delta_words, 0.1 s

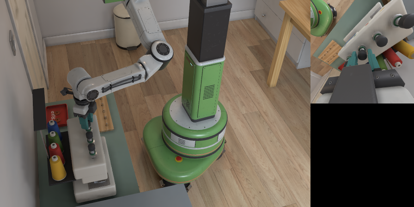R -271 1117 1070, 0 100 0, -29 0 -96, 34. Base. Camera 2128, 0 69 73, 100 0 0

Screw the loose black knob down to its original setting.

R up 1 ccw 23
